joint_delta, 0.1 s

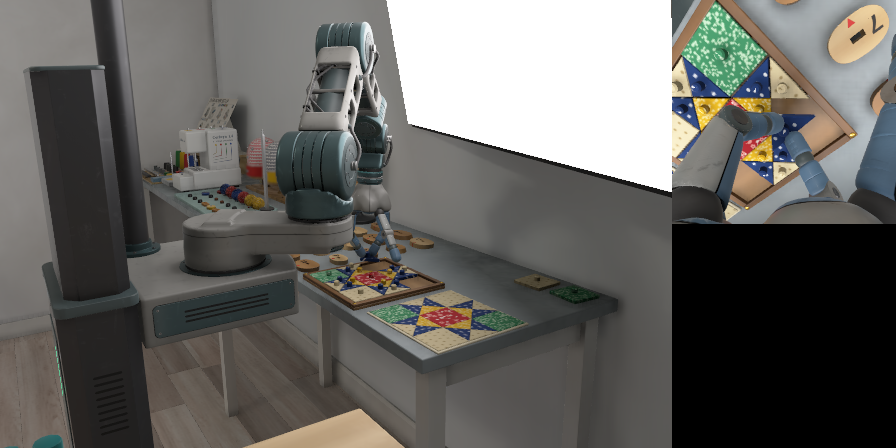R joints 34 -79 37 100 -4 45 47, 466 198 59, -7 0 -100, 100 0 -7, 9, tips 0 -14 157, 121 0 140, 0 15 158, -121 0 141. Torso joints 569. Base. Camera -245 -963 465, 46 85 -24, 87 -48 -3

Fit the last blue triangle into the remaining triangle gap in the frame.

R498495503506496491508491t500502499i500500500m500498499r499500500 B500500500
